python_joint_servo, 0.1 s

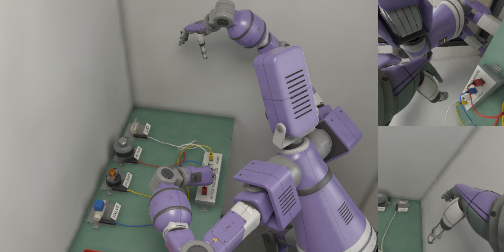R joints 154 15 -68 61 -110 99 -141, 607 -58 441, 12 -2 -99, 99 5 12, 96, tips 15 -12 123, 21 106 124, 4 106 125, -13 107 122. L joints 95 100 -60 131 159 -68 -145, 316 187 173, 44 -69 -57, 81 58 -7, 17, tips 15 -25 124, 15 -70 125, 6 -43 75, -10 -41 66. Torso joints 334. Base. Camera -248 847 1208, 51 -52 -68, -72 -69 0
right.servo_j([2.680, 0.255, -1.187, 1.062, -1.915, 1.732, -2.455])
right.gripper.move(0.096)
right.move_thumb(0.015, -0.012, 0.123)
right.move_index(0.021, 0.106, 0.124)
right.move_middle(0.004, 0.106, 0.125)
right.move_ring(-0.013, 0.107, 0.122)
left.servo_j([1.652, 1.753, -1.050, 2.292, 2.775, -1.185, -2.534])
left.gripper.move(0.017)
left.move_thumb(0.015, -0.025, 0.124)
left.move_index(0.015, -0.070, 0.125)
left.move_middle(0.006, -0.043, 0.075)
left.move_ring(-0.010, -0.041, 0.066)
torso.move(0.334)
base.move(0.000, 0.000, 0.000)

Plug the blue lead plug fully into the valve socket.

left.servo_j([1.663, 1.764, -1.036, 2.287, 2.794, -1.208, -2.526])
left.move_thumb(0.015, -0.024, 0.124)
left.move_middle(0.006, -0.044, 0.075)
